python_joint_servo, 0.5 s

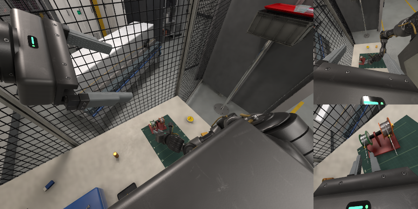R joints 20 42 -93 108 56 -45 -117, 432 -228 90, 80 10 -59, -14 -93 -34, 24. L joints 113 20 -54 134 -62 3 -60, 324 -67 692, 13 -84 -53, -94 7 -34, 110. Torso joints 929. Camera 117 -40 820, 55 -33 -77, -51 -86 0
right.servo_j([0.345, 0.731, -1.625, 1.891, 0.984, -0.791, -2.041])
right.gripper.move(0.024)
left.servo_j([1.964, 0.346, -0.948, 2.344, -1.081, 0.049, -1.047])
left.gripper.move(0.110)
torso.move(0.929)

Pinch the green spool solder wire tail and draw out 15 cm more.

right.servo_j([0.365, 0.731, -1.616, 1.862, 0.917, -0.795, -1.975])
right.gripper.move(0.000)
left.servo_j([1.963, 0.346, -0.948, 2.344, -1.080, 0.050, -1.048])
